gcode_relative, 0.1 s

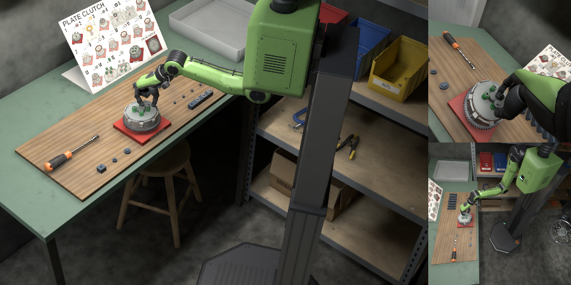R 495 -196 975, 0 0 -100, 99 -13 0, 12, tips 9 28 125, 21 65 125, 6 45 77, -10 40 68. Base. Camera -66 1321 2317, 15 -71 -69, -97 -24 4

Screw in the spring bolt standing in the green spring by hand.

G91 G1 X0.0 Y0.0 Z0.0 A0.0 B0.0 C0.0 S1.0
M100 (thumb) -0.5 1.5 0.1
M100 (index) -0.8 -1.6 0.1
